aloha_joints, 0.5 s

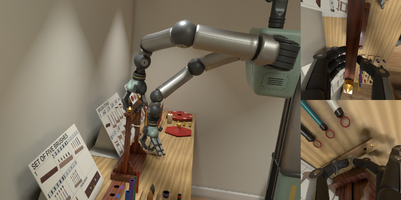R joints 64 24 -109 55 -46 -2 -27, 581 -212 24, 7 8 -99, -87 49 -2, 6, tips 0 -13 129, 23 98 133, 0 11 130, -23 102 129. L joints 98 8 -110 71 -71 8 153, 635 41 329, 12 0 -99, -99 0 -12, 20, tips 0 20 144, 23 -17 146, 0 -17 146, -23 -17 147. Torso joints 928. Base. Camera 365 1404 743, 13 -96 -25, -98 -16 9
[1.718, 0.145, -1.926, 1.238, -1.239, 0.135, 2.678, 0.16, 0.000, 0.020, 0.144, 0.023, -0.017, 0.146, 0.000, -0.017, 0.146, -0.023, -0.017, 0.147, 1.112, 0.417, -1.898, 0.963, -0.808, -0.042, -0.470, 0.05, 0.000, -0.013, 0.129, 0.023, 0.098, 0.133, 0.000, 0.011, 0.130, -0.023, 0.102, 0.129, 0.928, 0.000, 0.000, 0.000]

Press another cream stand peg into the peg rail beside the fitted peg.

[1.718, 0.144, -1.926, 1.237, -1.239, 0.135, 2.678, 0.04, 0.000, -0.004, 0.132, 0.023, -0.002, 0.140, 0.000, -0.002, 0.141, -0.023, -0.002, 0.141, 1.112, 0.417, -1.898, 0.963, -0.808, -0.041, -0.470, 0.00, 0.000, -0.009, 0.127, 0.023, 0.101, 0.130, 0.000, 0.004, 0.128, -0.023, 0.099, 0.132, 0.928, 0.000, 0.000, 0.000]
